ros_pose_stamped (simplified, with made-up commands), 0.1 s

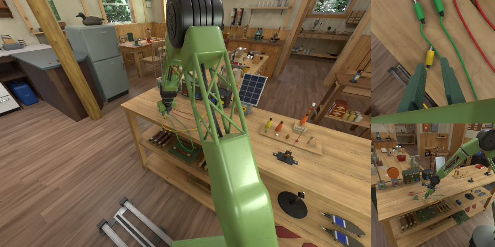R 880 244 915, 34 14 -93, 39 -92 0, 26. Base. Head -6 38. Camera 26 186 1502, 78 -8 -62, -10 -100 0
pose: {position: {x: 0.8804, y: 0.2441, z: 0.9154}, orientation: {x: -0.962, y: -0.198, z: -0.185, w: 0.037}}
gripper: {position: 0.0265}
base: {forward: 0.0000, left: 0.0000, turn_left: 0.000}
head: {pan: -0.096, tilt: 0.667}

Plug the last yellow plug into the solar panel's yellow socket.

pose: {position: {x: 0.8827, y: 0.2481, z: 0.9154}, orientation: {x: -0.967, y: -0.172, z: -0.186, w: 0.032}}
gripper: {position: 0.0195}
base: {forward: 0.0000, left: -0.0001, turn_left: 0.000}
